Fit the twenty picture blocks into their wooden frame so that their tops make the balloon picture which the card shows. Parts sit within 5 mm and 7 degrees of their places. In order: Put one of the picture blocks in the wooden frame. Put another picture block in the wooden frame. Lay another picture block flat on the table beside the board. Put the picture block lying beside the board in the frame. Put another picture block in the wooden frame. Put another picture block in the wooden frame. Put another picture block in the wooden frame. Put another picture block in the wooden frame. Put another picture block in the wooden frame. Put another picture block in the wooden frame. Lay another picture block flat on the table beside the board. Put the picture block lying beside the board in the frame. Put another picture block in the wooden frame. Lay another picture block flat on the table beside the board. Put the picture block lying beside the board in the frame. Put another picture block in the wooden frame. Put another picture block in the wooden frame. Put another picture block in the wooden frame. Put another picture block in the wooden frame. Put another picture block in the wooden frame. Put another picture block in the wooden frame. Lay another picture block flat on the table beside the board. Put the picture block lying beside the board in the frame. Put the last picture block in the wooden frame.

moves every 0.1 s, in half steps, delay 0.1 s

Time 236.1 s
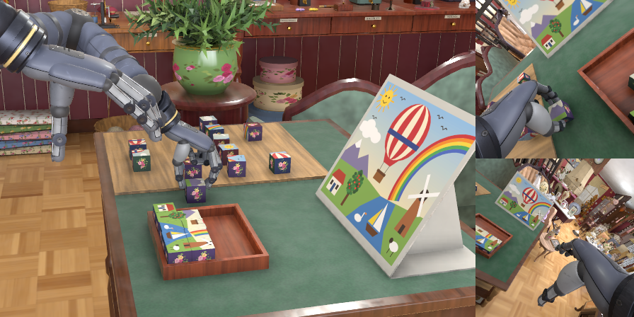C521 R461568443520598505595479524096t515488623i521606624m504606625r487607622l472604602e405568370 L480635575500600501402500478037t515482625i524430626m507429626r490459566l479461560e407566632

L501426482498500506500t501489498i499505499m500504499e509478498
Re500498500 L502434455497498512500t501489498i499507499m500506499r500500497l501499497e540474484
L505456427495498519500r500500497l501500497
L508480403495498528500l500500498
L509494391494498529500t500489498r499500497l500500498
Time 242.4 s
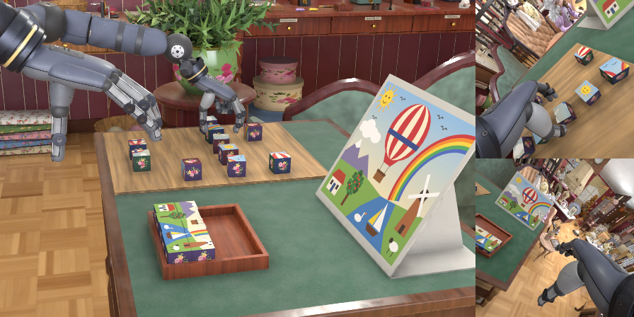C521 R461568443520598505595479524096t515488623i521606624m504606625r487607622l472604602e405568370 L491628646500600500400500491061t514491624i524416625m506415626r490460566l478461559e390563637

L500518500m500505500
L500524500t500495500i500505500m500505499
L500524500t500496500i500505500m500505499
L498520499t500496500i500505500m500505500
L500512500t500496500i500505500m500504500
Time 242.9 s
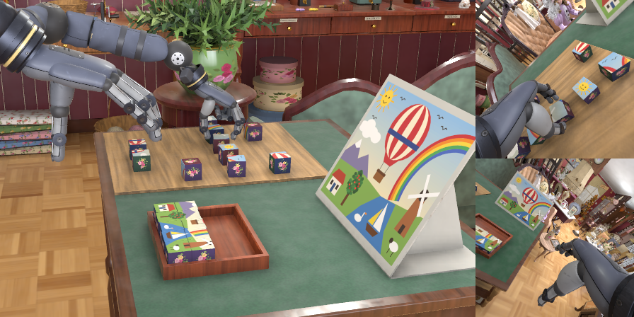C521 R461568443520598505595479524096t515488623i521606624m504606625r487607622l472604602e405568370 L491633647500600500400500491048t515485624i524423625m506422625r490460566l478461559e391563637

L500506500t500496500i500505500m500504500
Lt500496500i500504500m500505500
Lt500496500i500504500
L500498500t500496500i500499500m500504500
L498488499t500498500i500501500m500501500
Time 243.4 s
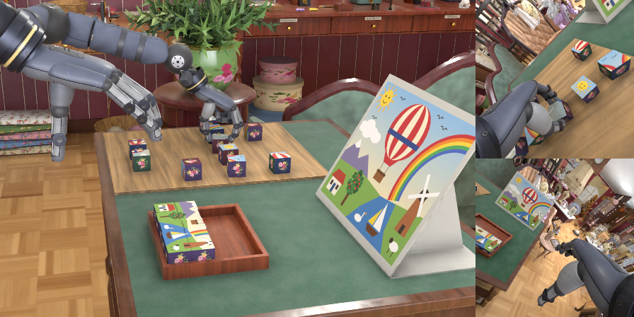C521 R461568443520598505595479524096t515488623i521606624m504606625r487607622l472604602e405568370 L491634646500600500400500491038t515481624i524428625m506428625r490460566l478461559e391564636

L499474498t500493499i500503499m500502499r500500498l501499498
L500450494500498500500t501490498i499505499m500504498r500500497
L502434484500496500500l501499497
L502446463500486500500t501490498i499505499m500506498r500500497
L503472435500476500500m500506499r500500497l500500498
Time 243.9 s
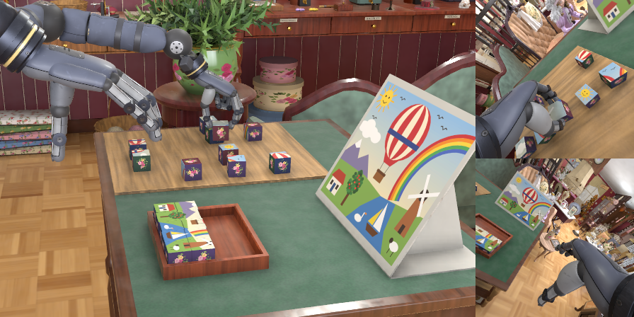C521 R461568443520598505595479524096t515488623i521606624m504606625r487607622l472604602e405568370 L491623644500600500401500488036t515479624i523428625m506428625r490460563l479460557e389563637

L505490406500468500500m500505499l500500498
L506498384499460502500r500500497l500500498
L506500371499454502500
Re501500498 L506498369500452500500r500499497l500499498e573496484
L506500369500452500500e592492475
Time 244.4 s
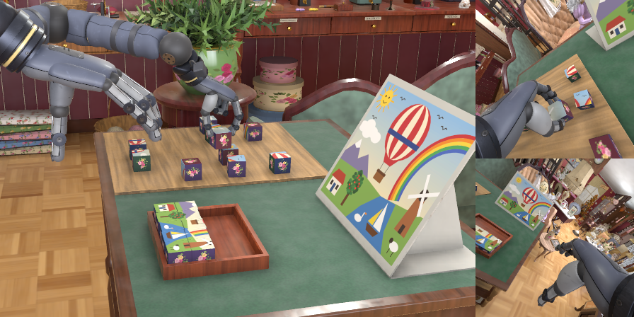C521 R461568443520598505595479524096t515488623i521606624m504606625r487607622l472604602e405568370 L492621612500600500413500452036t515479624i523429625m506428625r490460559l479460553e398563635

L508496372500454500500e607492463
L504502369499454502500r500499499l500499498e620498447
L504502369499452502500e624500432
L505502367499452502500e626502416
L507500367499452502500t500490499r499499499e620504402
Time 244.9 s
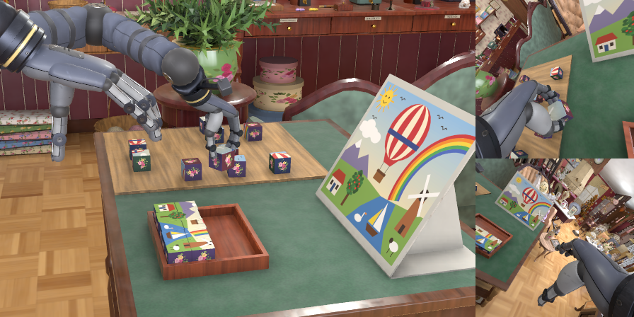C521 R461568443520598505595479524096t515488623i521606624m504606625r487607622l472604602e405568370 L494621582500600500438500422036t515479624i523429625m506428625r490458557l478458551e421562625

L507500367499452502500e614502386
Re500502500 L505502367499454502500e600480376
L504502369499454502500e586458366
L504498371500454500500e570444355
L504498369500454500500e554446345
